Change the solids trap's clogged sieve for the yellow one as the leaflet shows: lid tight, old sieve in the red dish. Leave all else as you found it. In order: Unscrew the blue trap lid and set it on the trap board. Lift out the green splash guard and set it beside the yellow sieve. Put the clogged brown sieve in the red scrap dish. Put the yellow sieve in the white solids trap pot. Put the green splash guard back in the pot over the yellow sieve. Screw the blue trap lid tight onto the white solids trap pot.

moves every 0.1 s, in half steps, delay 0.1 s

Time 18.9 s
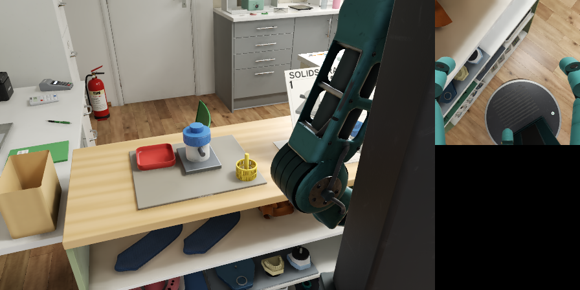C530 R584661411520590538544526414148t500416653i573542653m427542653e530574357

hold
R500496500
R500486500e500486500
R500478500e500478500
R500482500e503480501
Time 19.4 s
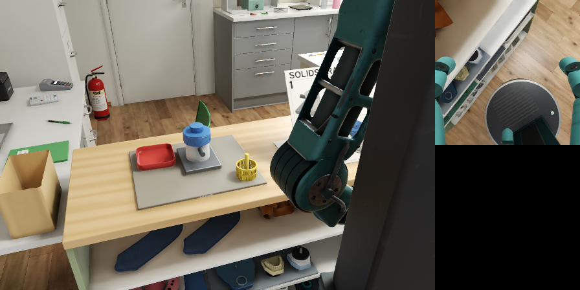C530 R584659411520590538544526414148t500416653i573542653m427542653e530573357

hold
R500500500
hold
hold
R502484511501492497500
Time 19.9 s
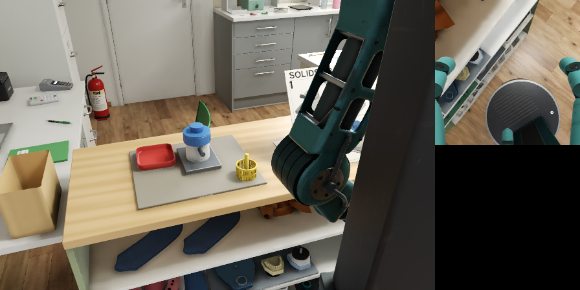C530 R584658411520590538544526414148t500416653i573542653m427542653e530571357

R505466521501484497500
R507446532501476494500
R507436539502470492500
R503430547503466491500
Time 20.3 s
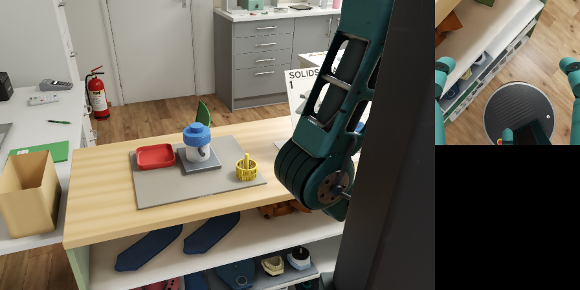C530 R585651414518590540553525419148t500416653i573542653m427542653e532571354

R498428547505464489500
R492428549505466487500
R488430549505466487500
R483430550504466485500
